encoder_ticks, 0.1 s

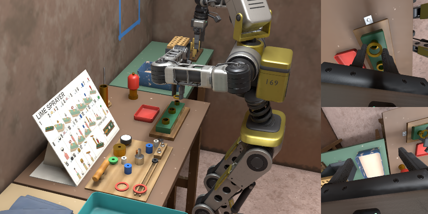R joints -9 103 27 124 -70 97 -141, 312 -346 280, 0 0 -100, 0 100 0, 110. L joints 82 -6 -95 86 82 -86 153, 347 -117 97, 0 0 -100, -87 50 0, 37. Torso joints 401. Base. Camera -106 1689 1021, 25 -85 -47, -95 -30 4
1945,3217,2356,3455,1257,3156,445,110,2978,1978,971,3024,2982,1073,3783,37,401,0,0,2048

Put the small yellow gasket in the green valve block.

1945,3217,2356,3455,1257,3156,444,110,2967,1979,963,3019,2972,1082,3780,31,401,0,0,2048
